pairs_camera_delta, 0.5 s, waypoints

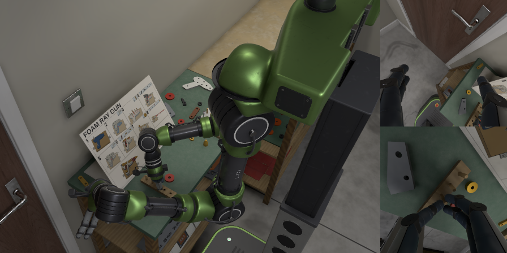R -123 223 1475, 5 52 85, -21 -83 52, 0, tips 0 -7 145, 12 11 147, -12 5 146. L -314 254 1111, -52 53 68, -7 -81 58, 126, tips 0 75 145, 12 -74 147, -12 -74 147. Base. Camera 1281, 3 -68 -73

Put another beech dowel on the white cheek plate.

R: position x=+0 y=-20 z=-22 thumb thumb_x=+0 thumb_y=+3 thumb_z=-1 index index_x=+0 index_y=-4 index_z=-1 middle middle_x=+0 middle_y=-1 middle_z=+0 | L: position x=+0 y=+0 z=+0 index index_x=+0 index_y=+0 index_z=+0 | base forward=+0 left=+0 turn_left=+0.0
